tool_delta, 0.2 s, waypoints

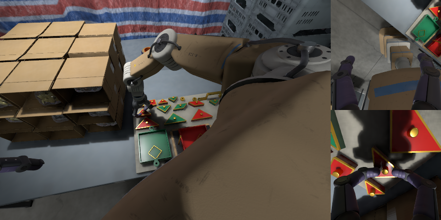R -132 665 426, 0 100 0, -62 0 -78, 20, tips 0 -19 130, 0 18 131. L -262 227 -9, 0 100 0, 67 0 74, 126, tips 0 75 146, 0 -74 147. Base. Head -48 56. Camera 707, 0 83 56, 100 0 0

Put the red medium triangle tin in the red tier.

R499501503500500500492t500504500i500496500 L500500500
